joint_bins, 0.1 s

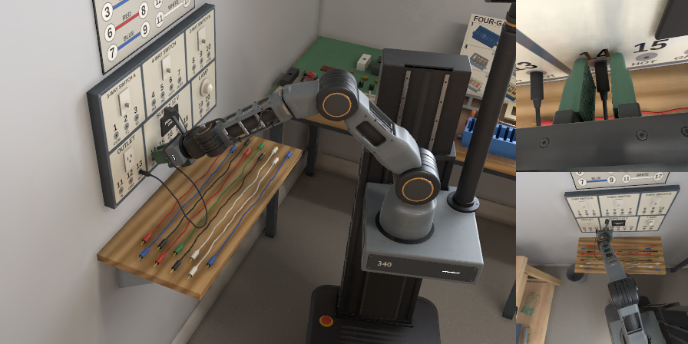R joints 87 39 85 -87 16 -82, 43 -675 175, -23 -81 -54, -96 28 0, 18. Torso joints 466. Base. Camera 1388 -235 1213, -78 -10 -62, -15 99 3

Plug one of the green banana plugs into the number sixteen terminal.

126 119 138 123 129 134 71 128 128 128 128
